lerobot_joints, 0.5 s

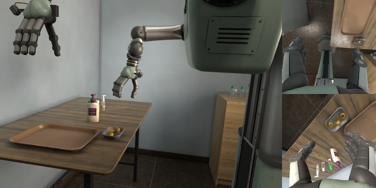R joints 2 90 -9 124 -74 -6 71, 398 -425 204, 16 7 -98, 61 78 16, 84, tips 0 -49 146, 23 53 147, 0 53 147, -23 53 147. L joints 128 1 -122 81 -66 42 -102, 560 -8 397, 0 0 -100, 0 -100 0, 126, tips 0 76 145, 23 -74 147, 0 -74 147, -23 -74 147. Torso joints 787. Camera 150 547 384, 17 -97 -17, -98 -18 5
{"right_j1.pos": 1.5, "right_j2.pos": 89.6, "right_j3.pos": -9.3, "right_j4.pos": 123.9, "right_j5.pos": -73.6, "right_j6.pos": -6.4, "right_j7.pos": 71.2, "right_grip.pos": 66, "right_thumb_x.pos": 0.0, "right_thumb_y.pos": -48.8, "right_thumb_z.pos": 146.3, "right_index_x.pos": 23.0, "right_index_y.pos": 52.6, "right_index_z.pos": 147.4, "right_middle_x.pos": 0.0, "right_middle_y.pos": 52.6, "right_middle_z.pos": 147.4, "right_ring_x.pos": -23.0, "right_ring_y.pos": 52.6, "right_ring_z.pos": 147.4, "left_j1.pos": 128.0, "left_j2.pos": 0.7, "left_j3.pos": -121.8, "left_j4.pos": 80.7, "left_j5.pos": -65.8, "left_j6.pos": 42.2, "left_j7.pos": -101.7, "left_grip.pos": 100, "left_thumb_x.pos": 0.0, "left_thumb_y.pos": 75.8, "left_thumb_z.pos": 144.9, "left_index_x.pos": 23.0, "left_index_y.pos": -74.1, "left_index_z.pos": 146.5, "left_middle_x.pos": 0.0, "left_middle_y.pos": -74.1, "left_middle_z.pos": 146.5, "left_ring_x.pos": -23.0, "left_ring_y.pos": -74.1, "left_ring_z.pos": 146.5, "t1.pos": 786.8}

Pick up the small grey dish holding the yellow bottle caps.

{"right_j1.pos": 21.2, "right_j2.pos": 73.1, "right_j3.pos": -29.1, "right_j4.pos": 118.8, "right_j5.pos": -84.0, "right_j6.pos": -20.4, "right_j7.pos": 92.3, "right_grip.pos": 79, "right_thumb_x.pos": 0.0, "right_thumb_y.pos": -59.5, "right_thumb_z.pos": 144.7, "right_index_x.pos": 23.0, "right_index_y.pos": 57.6, "right_index_z.pos": 146.0, "right_middle_x.pos": 0.0, "right_middle_y.pos": 57.6, "right_middle_z.pos": 146.0, "right_ring_x.pos": -23.0, "right_ring_y.pos": 57.6, "right_ring_z.pos": 146.0, "left_j1.pos": 127.8, "left_j2.pos": 0.8, "left_j3.pos": -121.9, "left_j4.pos": 80.9, "left_j5.pos": -65.5, "left_j6.pos": 42.0, "left_j7.pos": -101.5, "left_grip.pos": 100, "left_thumb_x.pos": 0.0, "left_thumb_y.pos": 75.8, "left_thumb_z.pos": 144.9, "left_index_x.pos": 23.0, "left_index_y.pos": -74.1, "left_index_z.pos": 146.5, "left_middle_x.pos": 0.0, "left_middle_y.pos": -74.1, "left_middle_z.pos": 146.5, "left_ring_x.pos": -23.0, "left_ring_y.pos": -74.1, "left_ring_z.pos": 146.5, "t1.pos": 789.8}
